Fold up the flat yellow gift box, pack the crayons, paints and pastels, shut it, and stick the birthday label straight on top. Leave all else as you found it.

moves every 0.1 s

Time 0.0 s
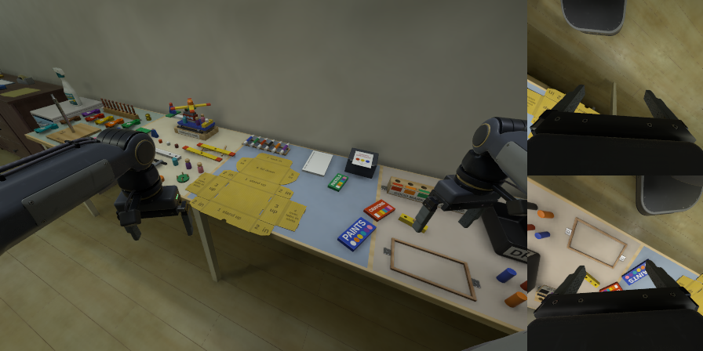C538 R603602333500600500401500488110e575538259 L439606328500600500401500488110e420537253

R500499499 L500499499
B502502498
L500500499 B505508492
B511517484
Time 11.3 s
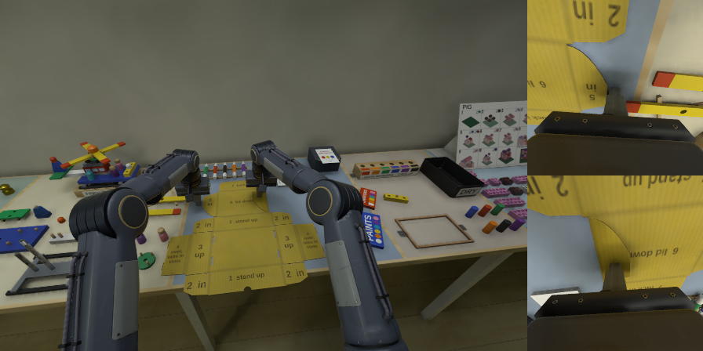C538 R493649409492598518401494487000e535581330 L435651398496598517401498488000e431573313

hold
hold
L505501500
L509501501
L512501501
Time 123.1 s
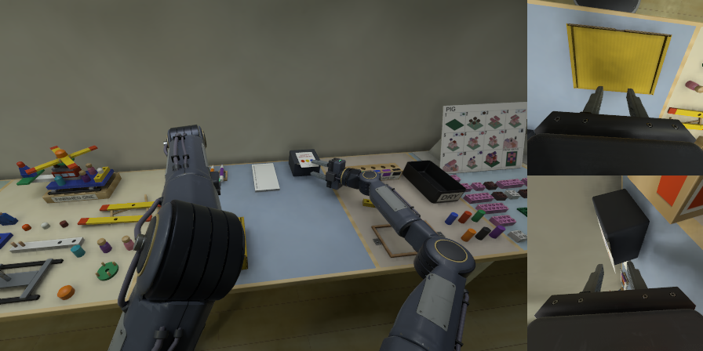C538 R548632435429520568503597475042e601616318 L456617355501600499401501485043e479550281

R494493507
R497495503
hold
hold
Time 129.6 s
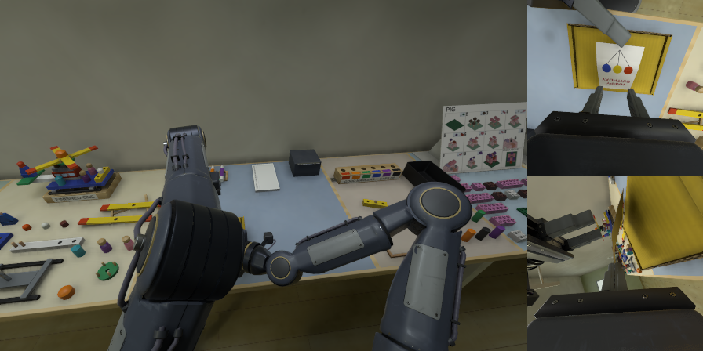C538 R457618334410514541503596474000e579576320 L456617355501600499401501485045e479550282

hold
hold
R500505497500499500500 L498507500500500501500
R500512495 L497515500501501501500
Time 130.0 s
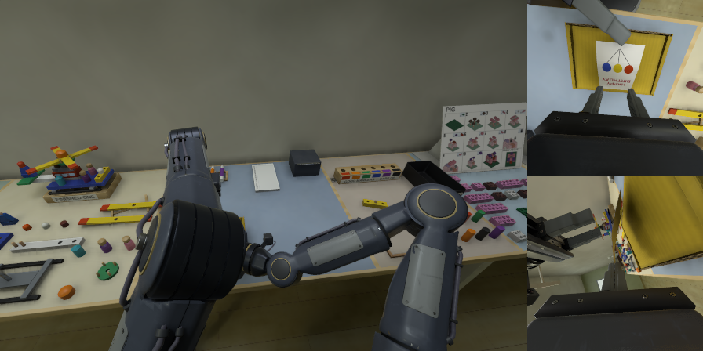C538 R457620333409514540503596473000e580578321 L455620356500600499401500485045e480550282

R500517493500499500500 L498520500501501501500e507507505
R500518492 L500522499
R501518493 L500524499
R501515494 L499523499
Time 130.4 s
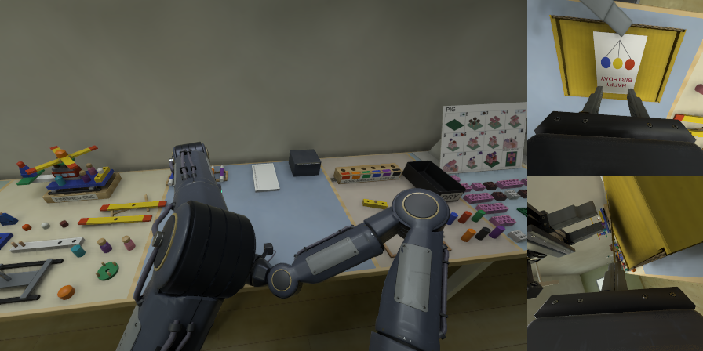C538 R457627331409514539503596473000e579585325 L455628356500600500401500486045e482553284

R500509496 L499520499
L500516500
L500512499
L500509499
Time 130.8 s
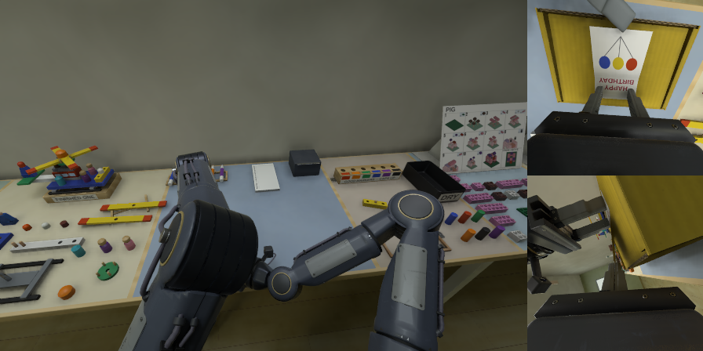C538 R457629331409514540503596473000e578587327 L455635356500600500401500486045e483554286

hold
hold
R500499499500500500515
R500498498
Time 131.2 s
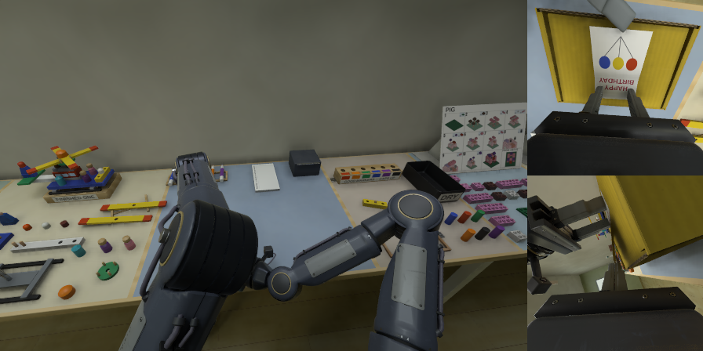C538 R457629331409514540503596473000e578587327 L455635356500600501401500486045e483554286

R502497497
R506497494
R516497489 L499509499
R528496486 L498508499
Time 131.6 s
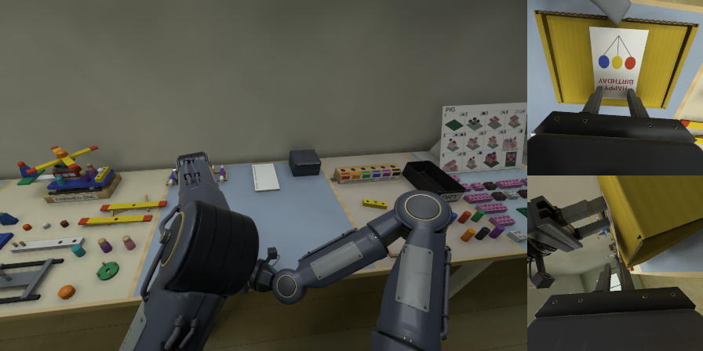C538 R461628328409514540503596474015e580586326 L456635356500600501401500485045e483554286

R538494492e544495471 L498502498
R541492500e553497461 L499495495
R541485504e553496452 L501491482e504493485
R538479505e549495448 L503491471e506488476
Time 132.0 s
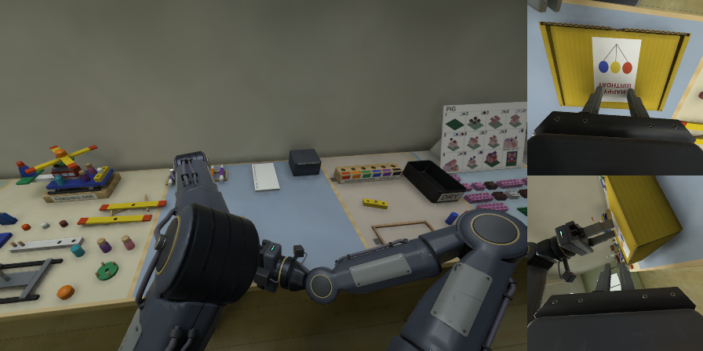C538 R479623328409514540503596473015e601583309 L456632351500600500401500486045e483553282

R528473505e535492453 L503500475e506492482
R517470506e521489463 L501510487
R507479504e510493480 L499513496
R502492501500500500500 L499510499
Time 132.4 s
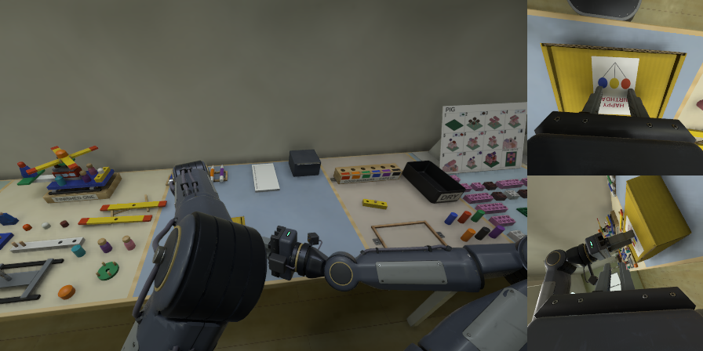C538 R485614331409514540504596473015e611580294 L456635347500600500401500486045e485551278

L499509499
L499508499
R498500500 L499502498
L500496494
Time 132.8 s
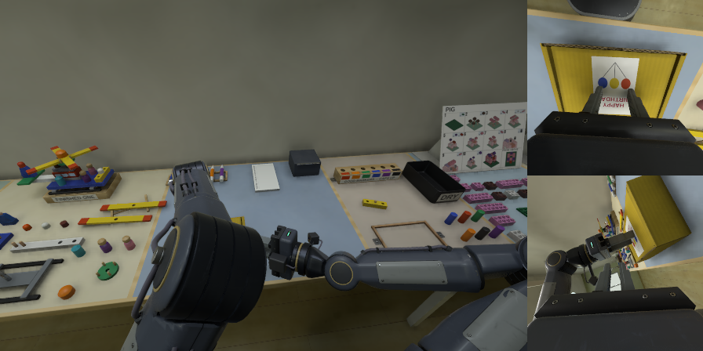C538 R485614331409514539504596473015e611580294 L457635346500600500401500486045e485551278

L502492482
L503491472
L502500476
L501509488
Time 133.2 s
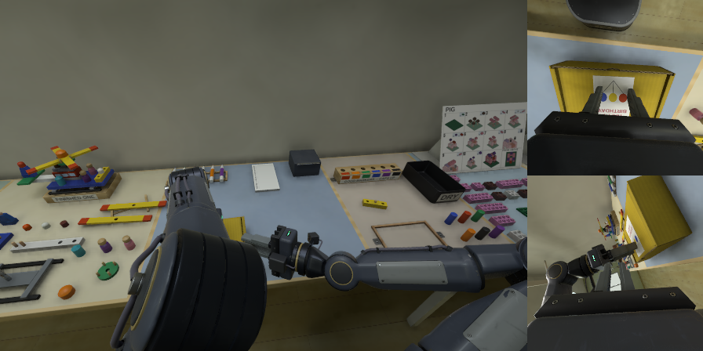C538 R485614331409514540504596473015e611580294 L458634338500600500401500486045e485547270

L500512496
L500510498e505505505
L499509498
hold
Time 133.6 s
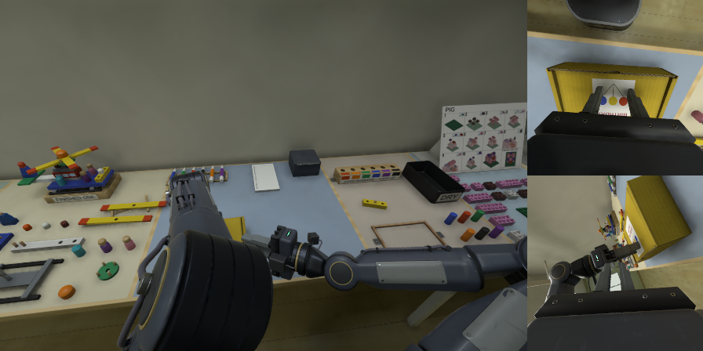C538 R485614331409514540503596473015e611580294 L458635338500600501401500486045e486548270

hold
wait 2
R498499501
hold
hold
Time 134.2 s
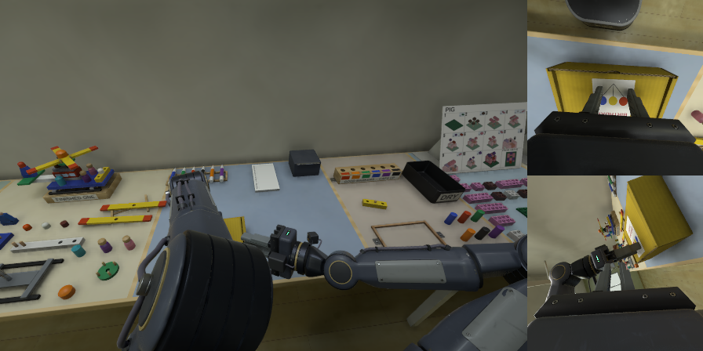C538 R485614331409514540503596473015e610580294 L458635338500600501401500486045e486548270

hold
R510490501 L499492499
R521480502500500500540 L499474500498500500540
R526476502500500500540 L499457504499500500540
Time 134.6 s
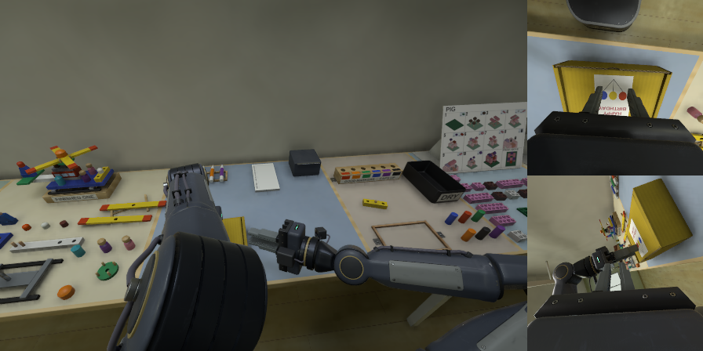C538 R490610331409515540504596473015e615581287 L458631337500600500401500486045e485547268

R524477502500500500540 L498451507500500500540e492494495
R515485502501500500540 L498451511500500500540e492496500
R504495500501500500540 L498454511500500500540e491497504
R499499499500500500540 L497470507500500500534e494497504
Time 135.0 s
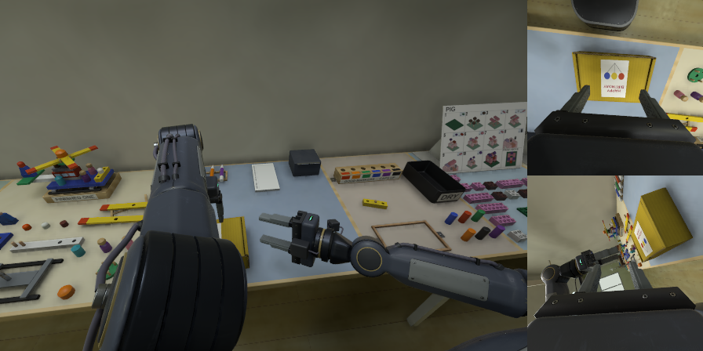C538 R496604333409515540504596474055e620584278 L457608342499600500401499486098e481544268

R499500499500500500540 L498490502
R499500499500500500540
R499500499500500500538
hold
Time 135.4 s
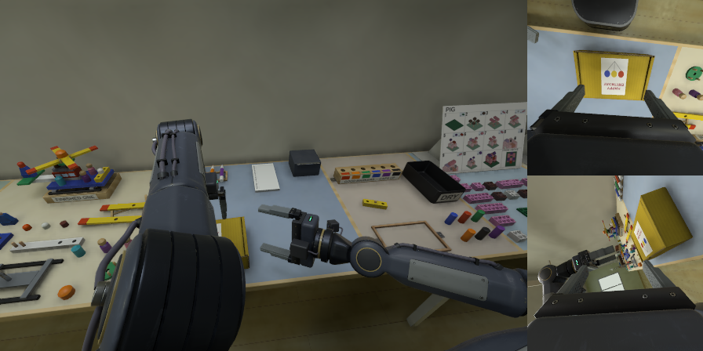C538 R496604333409515540504596473108e620584278 L457608343499600500401499486110e481544268

hold
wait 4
R499500498
hold
hold
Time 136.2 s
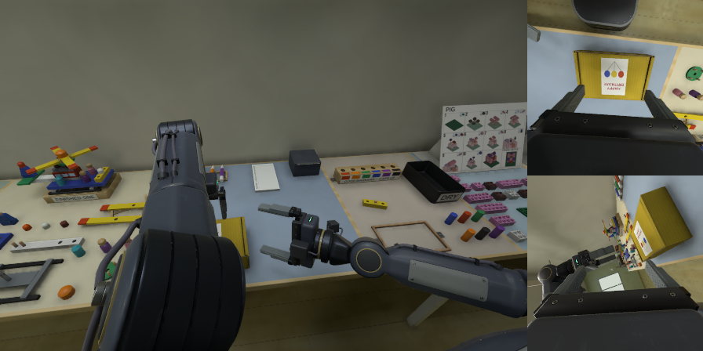C538 R496604332409515540504596473110e620584278 L457608343499600500401499486110e481544268

hold
hold
hold
hold
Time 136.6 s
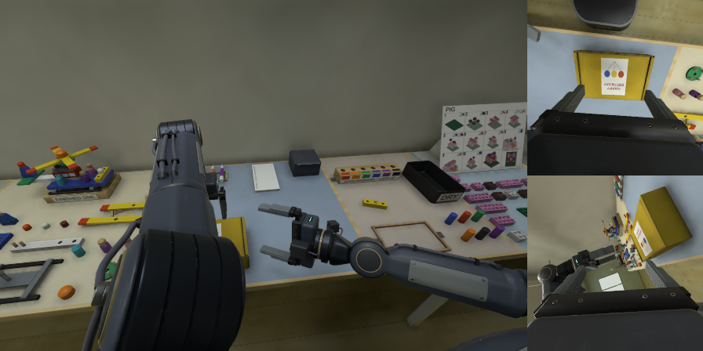C538 R496604332409515540504596473110e620584278 L457608343499600500401499486110e481544268

hold
hold
hold
hold
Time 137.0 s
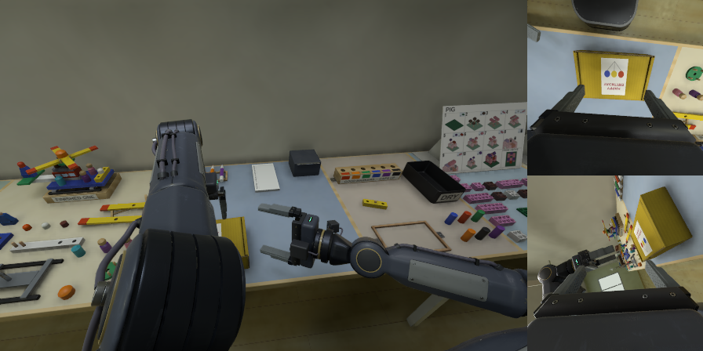C538 R496604332409515540504596473110e620584278 L457608343499600500401499486110e481544268

done
